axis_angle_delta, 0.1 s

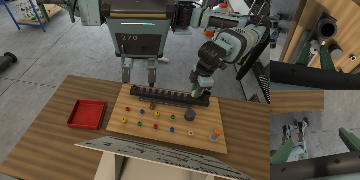R 253 -350 324, 0 0 -100, 0 -100 0, 110. L 455 279 94, 0 0 -100, 99 12 0, 24. Base. Camera 942 42 629, -67 -5 -74, -7 100 -1

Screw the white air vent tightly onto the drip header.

right position: 0.0 0.0 0.0
left position: 0.0 0.0 0.0; rotation: 0.01 0.00 -1.00 26.9; gripper: 0.0
base: 0.0 0.0 0.0
